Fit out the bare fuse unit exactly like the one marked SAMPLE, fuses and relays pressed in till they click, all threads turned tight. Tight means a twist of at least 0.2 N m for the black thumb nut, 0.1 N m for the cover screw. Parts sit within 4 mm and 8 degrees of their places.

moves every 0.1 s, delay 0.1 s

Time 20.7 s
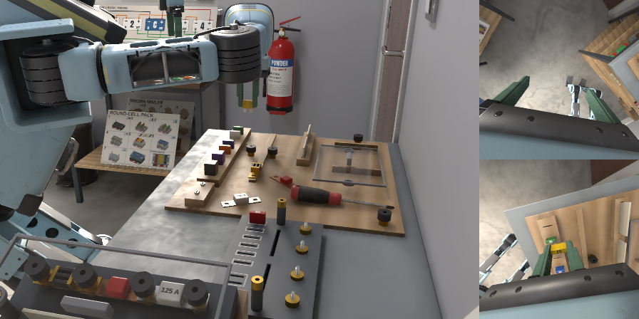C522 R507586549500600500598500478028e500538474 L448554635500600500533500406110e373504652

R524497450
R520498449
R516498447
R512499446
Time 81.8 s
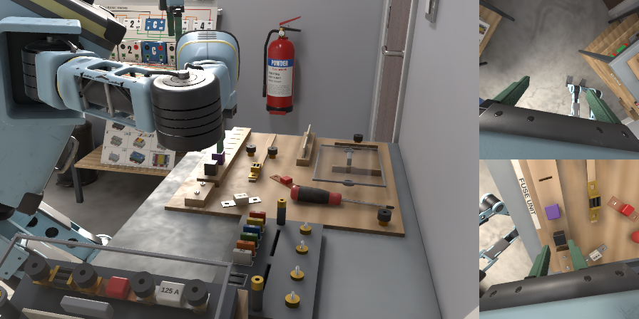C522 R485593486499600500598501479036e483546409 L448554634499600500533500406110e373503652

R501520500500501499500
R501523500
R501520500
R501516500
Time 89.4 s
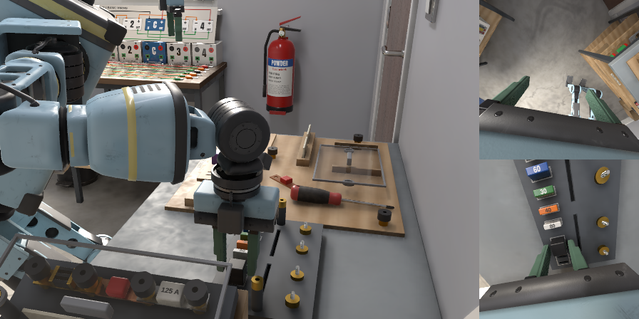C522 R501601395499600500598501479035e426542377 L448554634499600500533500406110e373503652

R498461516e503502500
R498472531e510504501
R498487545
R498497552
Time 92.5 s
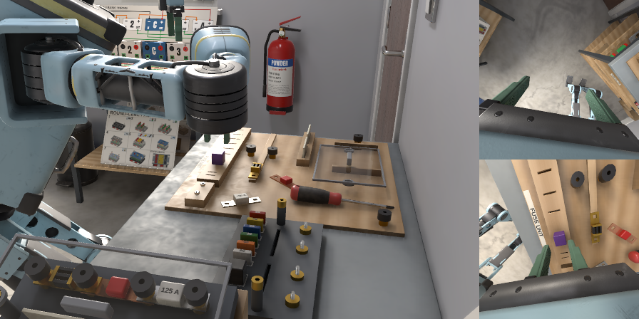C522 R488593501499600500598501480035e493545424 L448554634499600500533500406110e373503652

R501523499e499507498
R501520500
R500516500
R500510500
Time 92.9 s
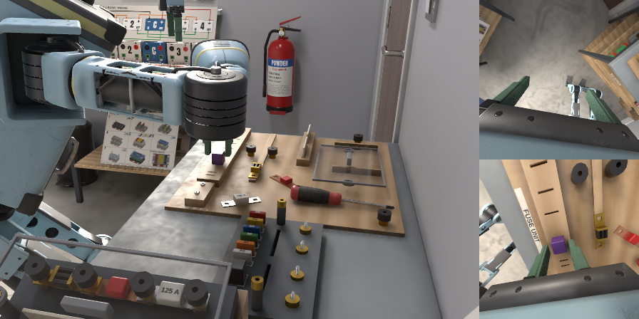C522 R488601501500600500598500479038e492548424 L448554634499600500533500406110e373503652

R500505500
R500502500
hold
hold
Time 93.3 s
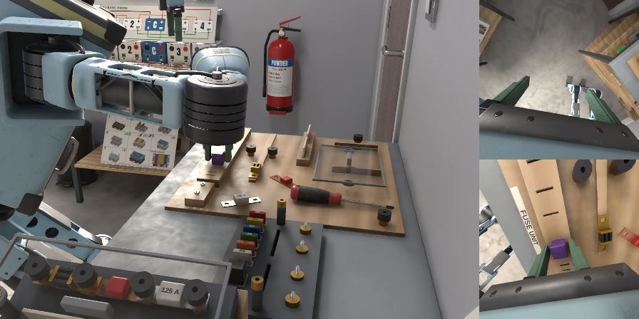C522 R488604501500600500598500479038e492550424 L448554634499600500533500406110e373503652

R500500500500500499462
hold
hold
hold
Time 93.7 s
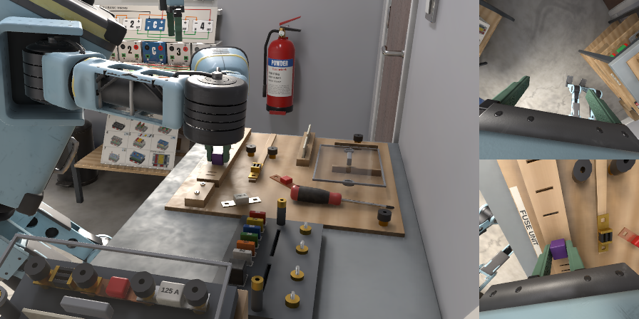C522 R488604501501600500598499479025e492550424 L448554634499600500533500406110e373503652

hold
hold
R500484500
R500467498
R501459489
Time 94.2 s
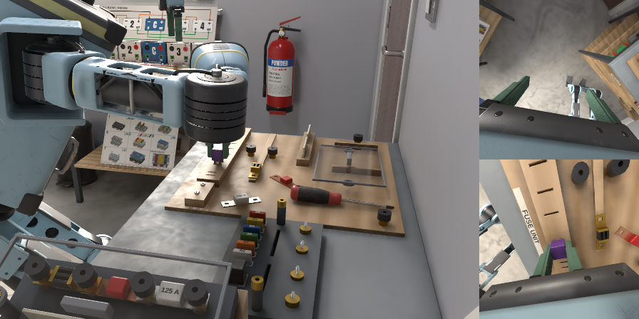C522 R488600501501600500598499479025e492549424 L448554634499600500533500406110e373503652

R502459478
R503467463500501501500
R503478452e469489455
R503486446
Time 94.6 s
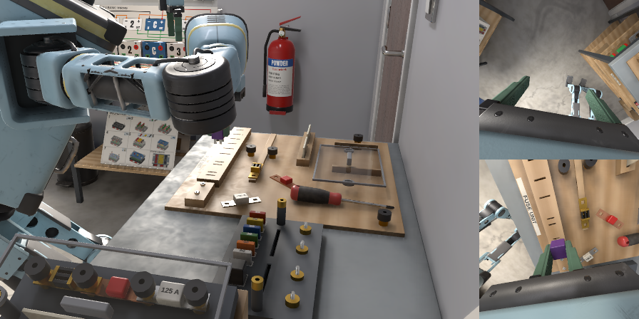C522 R489584489500600500598500478025e487542415 L448554635499600500533500406110e373503652

R504490445
R504491445
R504491445
R504491445
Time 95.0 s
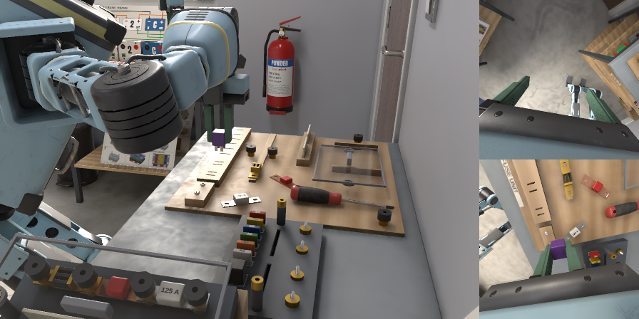C522 R491579465500600500598500478025e469541395 L448554634499600500533500406110e373503652

R504491445
R504491445
R504491445
R504491445
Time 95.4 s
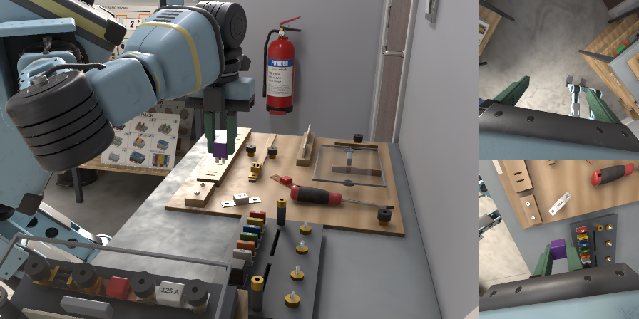C522 R493576441500600500598500478025e449541383 L448554634499600500533500406110e373503652

R504491445e468505490
R504492444e472506493
R504493445
R504496445e476497496
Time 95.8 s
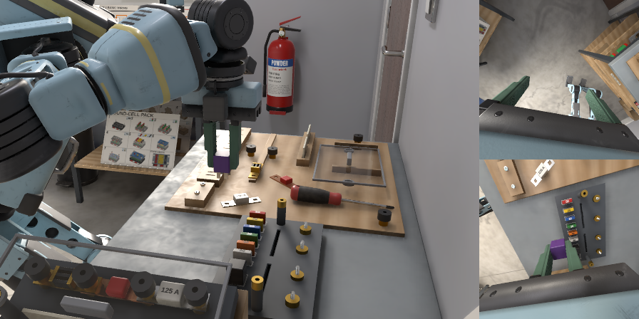C522 R495572417500600500598500478025e435543378 L448554634499600500533500406110e373503652

R504501445e477490497
R504510446e478486498
R504519450e483489499
R504533462
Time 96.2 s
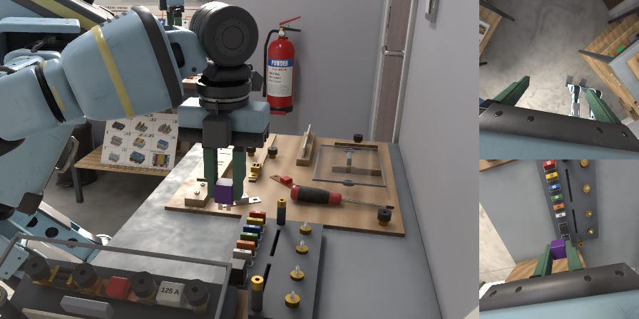C522 R497574393500600500598500478025e425540377 L448554634499600500533500406110e373503652

R503544475
R502548488
R501544496
R500534500
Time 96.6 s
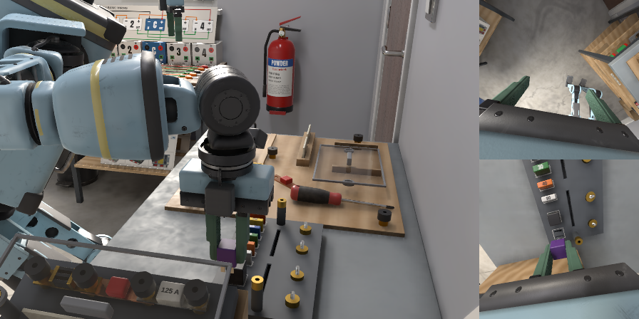C522 R498592383500600500598500478025e421538377 L448554634499600500533500406110e373503652

R500523501e501504500
R500512501
hold
hold
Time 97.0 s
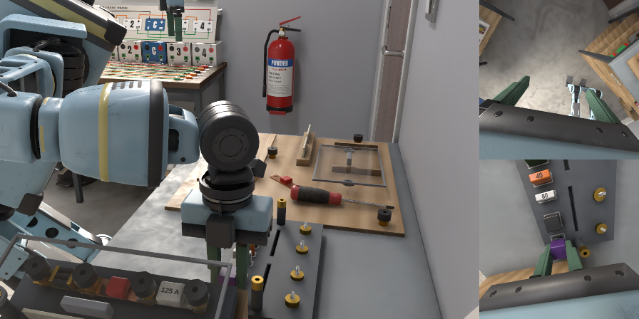C522 R498601383500600500598500478025e421539377 L448554634499600500533500406110e373503652

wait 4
R500502500500499500500
R499503500
R499505500
R500507500
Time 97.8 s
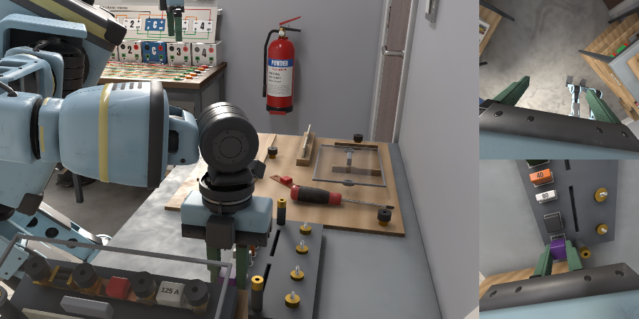C522 R498602384500600500598500479025e421539377 L448554634499600500533500406110e373503652

R500509500
R499510499
R499512498
R499514498
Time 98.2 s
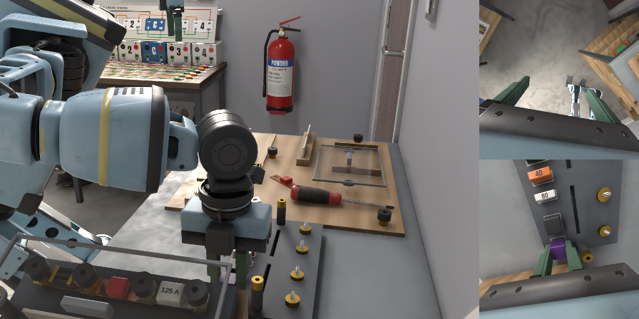C522 R498604384501600500598499479025e421539377 L448554635499600500533500406110e373503652

R498517497
R498520497
R498519497
R498520497
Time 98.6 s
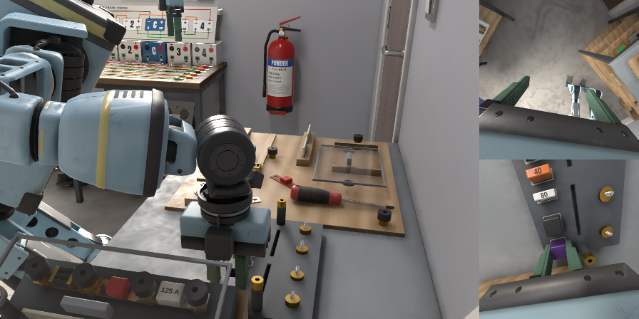C522 R498606384502600500598498479025e422538377 L448554635500600500533500406110e373503652

R498521497500500502500
R498520497
R498514498
R499508498
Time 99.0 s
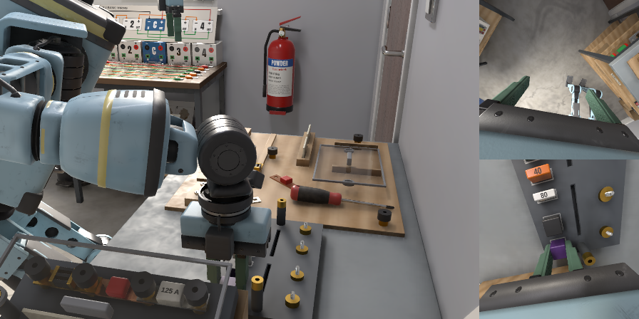C522 R498606384501600500598499479025e422538377 L448554635500600500533500406110e373503652

R499504499
R500501499
R500500499
hold
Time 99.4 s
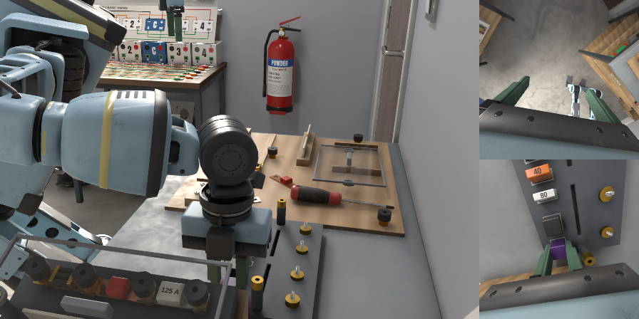C522 R498606384500600500598500479025e422538377 L448554634499600500533500406110e373503652

hold
R500500499499500500510
hold
hold
hold
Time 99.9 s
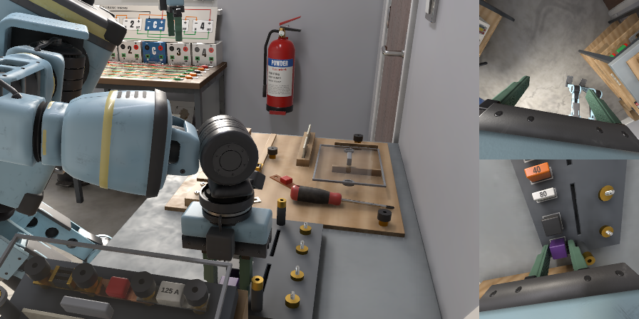C522 R498606383500600499598500479035e422538377 L448554634499600500533500406110e373503652

R500492501e500502500
R500477501e498502500
R500465505e499500500
R500459513e501500500
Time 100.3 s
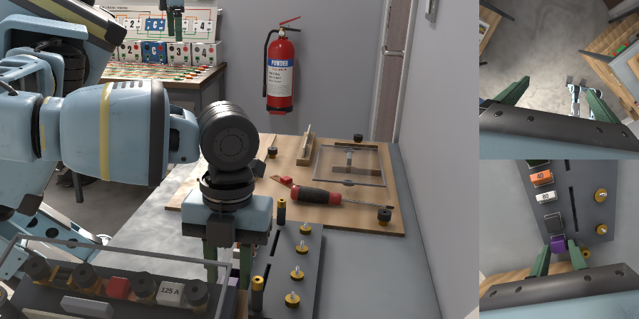C522 R498599384500600499598500479035e421538377 L448554634499600500533500406110e373503652

R502465526
R503479542
R504492552
R504499554
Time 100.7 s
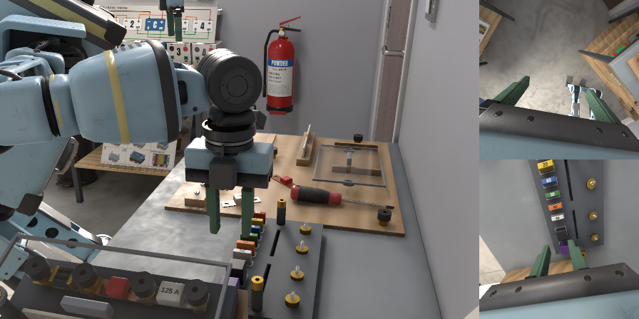C522 R499587398500600499598499479035e423538377 L448554634499600500533500406110e373503652

R504502555
R504503555
R504503555
R504502554
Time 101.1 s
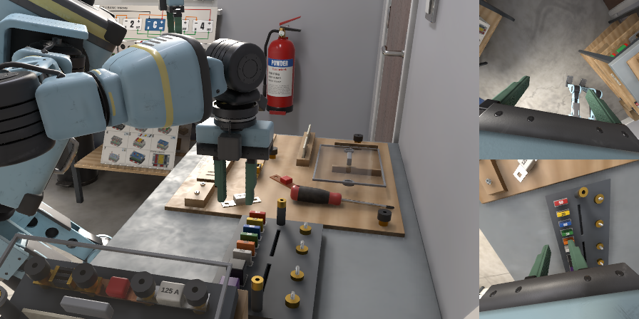C522 R500587422500600499598499479035e434539379 L448554634499600500533500406110e373503652

R505502554
R506503554
R507503555
R508503554e547507525
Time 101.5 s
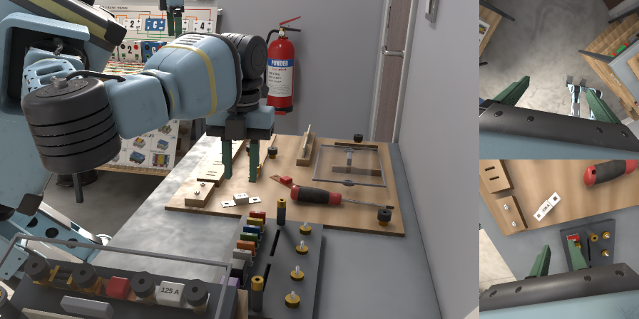C522 R502588445500600499598500479035e452543384 L448554634499600500533500406110e373503652

R509502554e545504528
R511502553
R511503553
R512503553
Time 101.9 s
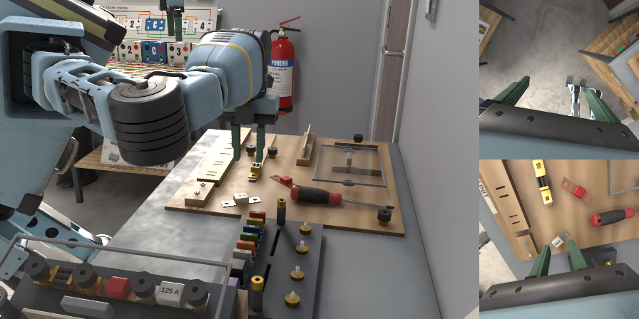C522 R506589469500600499598500479035e472546397 L448554634499600500533500406110e373503652

R513502553
R514502553
R516502553
R516503552e525500549
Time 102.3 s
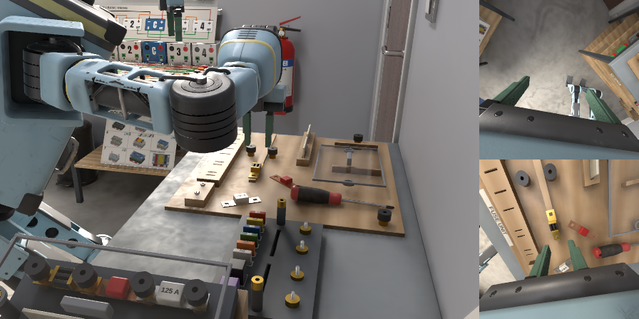C522 R511590492500600499598500479035e489549417 L448554634499600500533500406110e373503652

R518503551e521498549
R520502550
R523502549
R526502548
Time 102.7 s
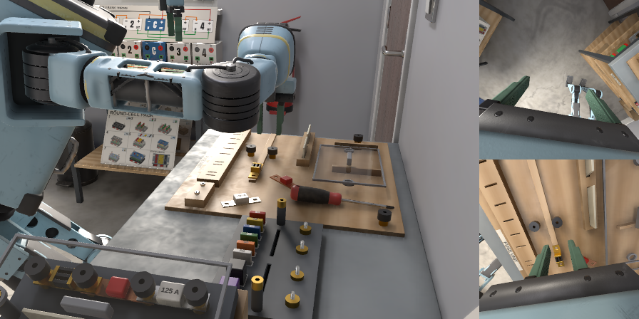C522 R519592514499600499598500479035e498549439 L448554634499600500533500406110e373503652

R529502546
R534502543
R536502537
R535502530
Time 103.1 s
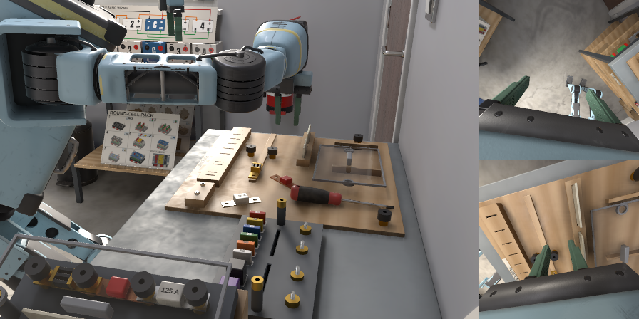C522 R532593534499600499598501479035e501548462 L448554634499600500533500406110e373503652

R531501522
R524500514
R516500507
R508500502
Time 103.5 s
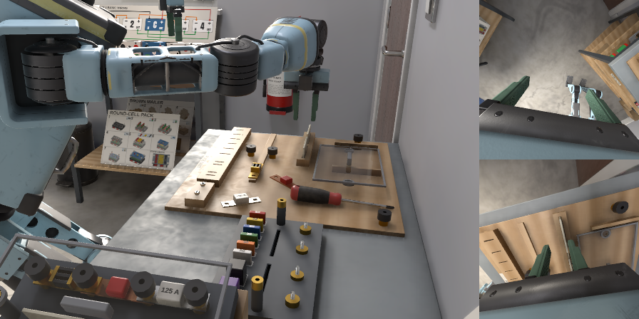C522 R543593543499600499598501479035e498545481 L448554635499600500533500406110e373503652

hold
hold
hold
R500500500500499500494
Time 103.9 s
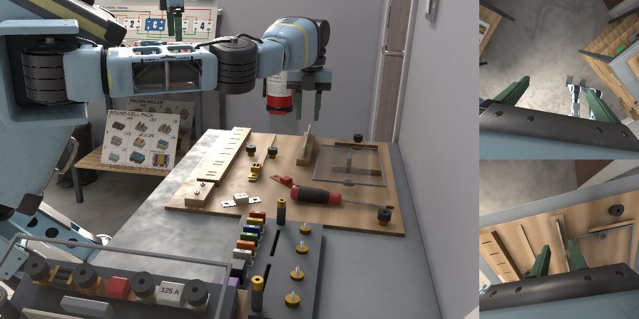C522 R545593544500600499598500479035e498545483 L448554634499600500533500406110e373503652

hold
hold
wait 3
R503513501501501500500
R506525501
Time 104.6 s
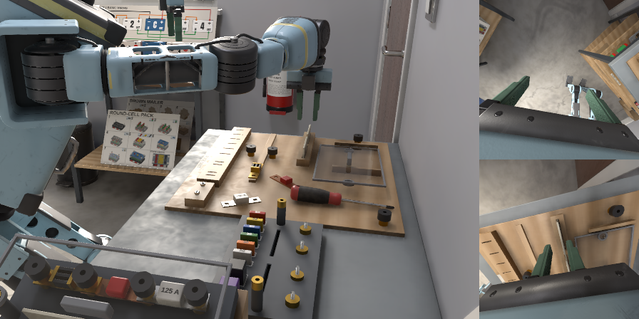C522 R545593544500600499598500480029e498545483 L448554634499600500533500406110e373503652

R504526501
R502518501
R500509500
hold
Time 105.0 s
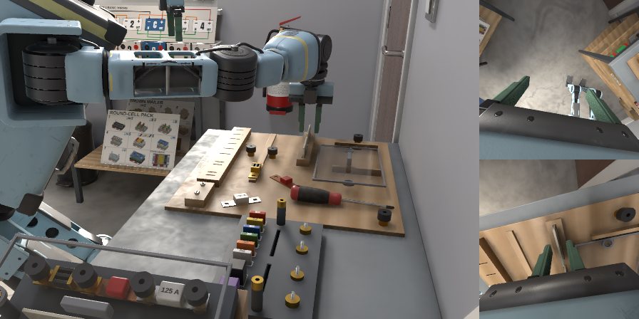C522 R546603544500600500598500479029e497549484 L448554635499600500533500406110e373503652

hold
hold
R500500500500500500471
hold
hold
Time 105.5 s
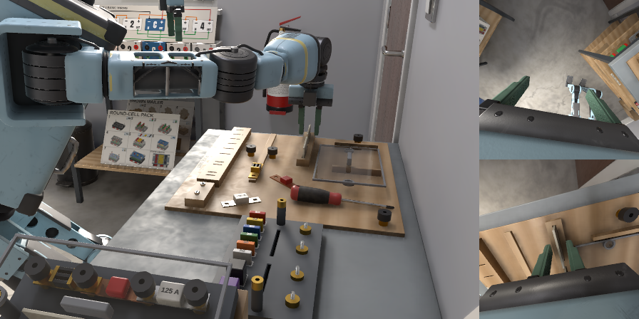C522 R546603544500600500598500479028e497550484 L448554634499600500533500406110e373503652

hold
hold
hold
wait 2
R500484500
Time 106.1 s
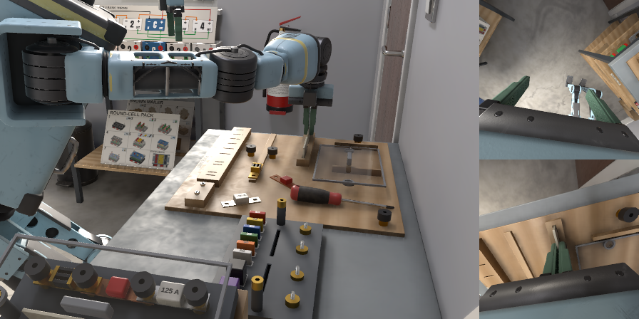C522 R546603544500600500598500479003e497550484 L448554634499600500533500406110e373503652

R500468499
R499459490
R499460478
R500468463
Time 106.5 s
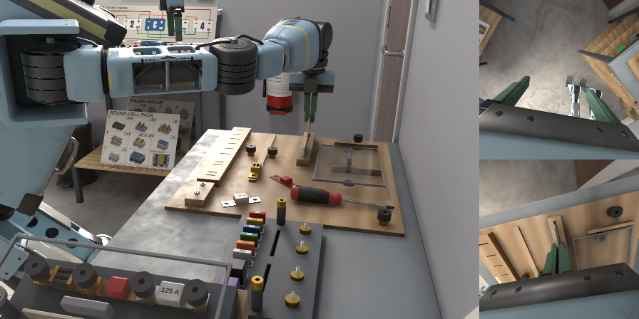C522 R546592542500600500598500479003e498544482 L448554635499600500533500406110e373503652

R499479452
R499486447
R498489446
R498491446
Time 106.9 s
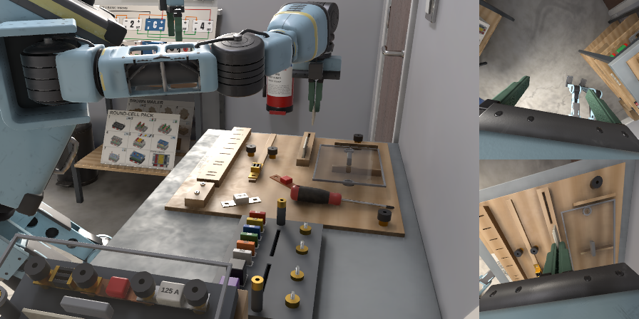C522 R546581523500600500598500479003e501541462 L448554634499600500533500406110e373503652

R499492445
R499492445
R499492445
R498491445
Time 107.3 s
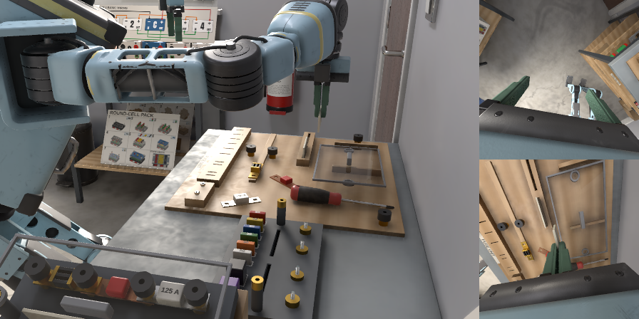C522 R546577499500600500598500479003e499541441 L448554634499600500533500406110e373503652

R499491446
R499491446
R497492446
R494494446
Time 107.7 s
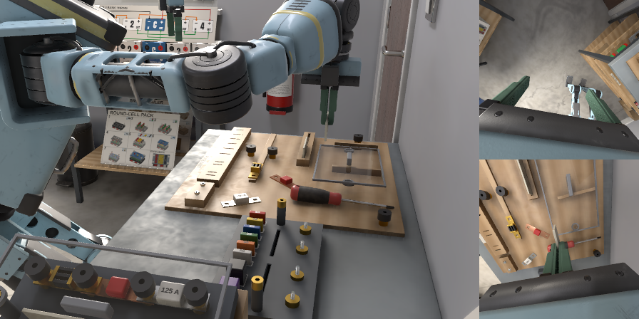C522 R546574476500600500598500479003e492541424 L448554634499600500533500406110e373503652

R491496446
R487499446
R483501447e471499465
R479503449
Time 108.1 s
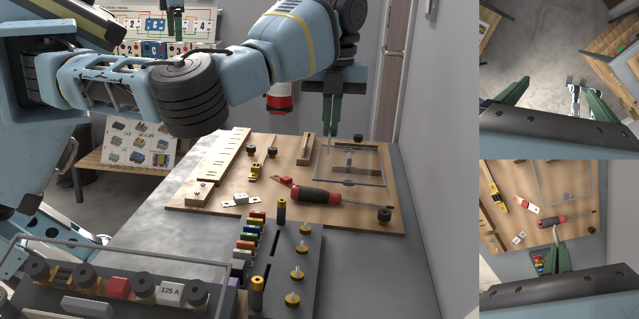C522 R542572452500600500598500479003e483541408 L448554634499600500533500406110e373503652

R477505451
R474508453
R472508454500500501500
R471508453
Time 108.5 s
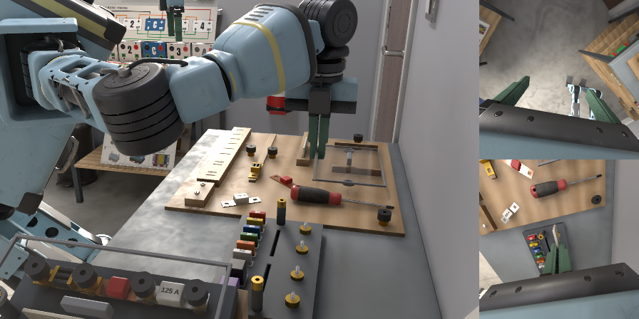C522 R533574430500600500598500479003e468542394 L448554634499600500533500406110e373503652

R471508453
R472510454
R473513455
R474520458e462501486
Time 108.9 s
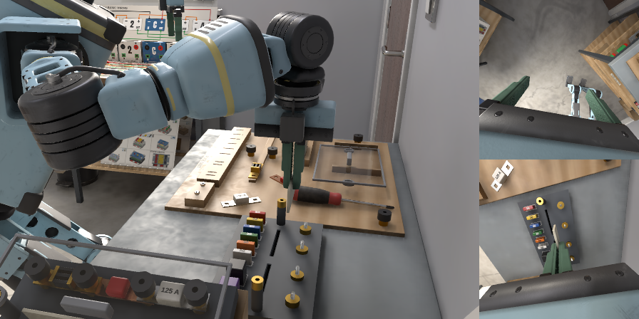C522 R520578410500600500598500479003e450541383 L448554634499600500533500406110e373503652

R478528464e467503490
R487536479
R496539493
R500533499
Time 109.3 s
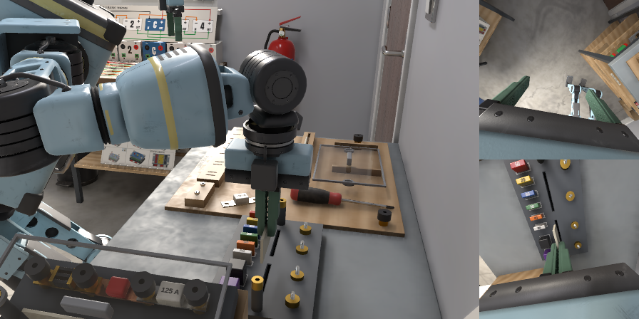C522 R511589395500600500598500479003e436542379 L448554634500600500533500406110e373503652

R500523500
R500511500
R500503500
hold
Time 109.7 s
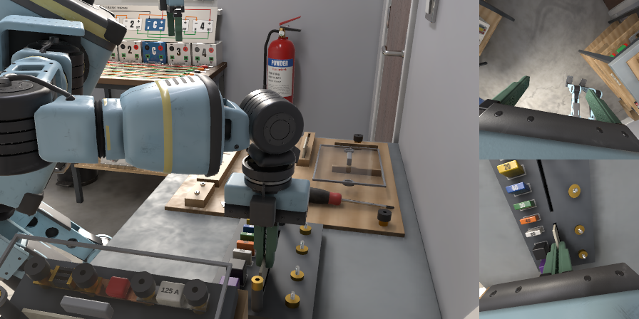C522 R511600394499600500598501479003e436542379 L448554634499600500533500406110e373503652

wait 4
R500501500
R500502500
R500504500
R500505500
R500505500
